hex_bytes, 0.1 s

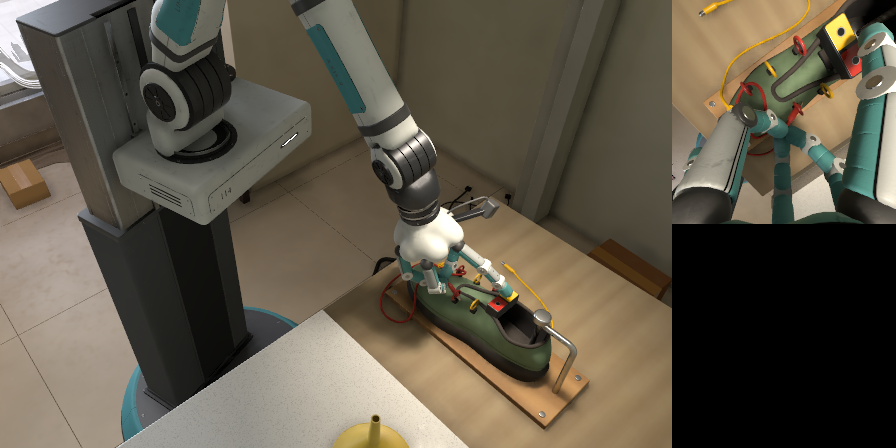R 173 718 624, 32 95 -5, -71 21 -67, 0, tips 0 -7 135, 101 -33 138, 6 5 136, -6 4 135, -101 -33 138. Base. Camera 825, 0 69 73, 100 0 0

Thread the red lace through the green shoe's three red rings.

8197FC8257EB84C84EFFF800800800800800800800800800800800800800800800800800800
